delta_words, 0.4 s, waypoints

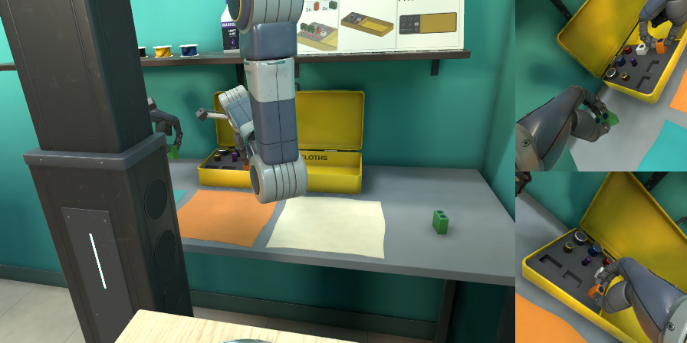R -58 398 1036, 2 100 7, 17 -7 98, 14, tips 15 33 124, 23 62 125, 6 62 125, -10 43 56, -22 42 50. L -292 371 1107, 3 100 3, -69 4 -72, 14, tips 15 -31 125, 24 -59 126, 6 -61 125, -10 -43 56, -22 -41 51. Base. Camera 480, -2 39 92, 100 6 0

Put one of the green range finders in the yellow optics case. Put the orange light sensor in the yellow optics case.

R down 8 near 1 close 14t501515495i500493498m500493497r500500500l500500500 L right 0 close 14t503481494i498511496m500507497r500500500l500500500 B500500500
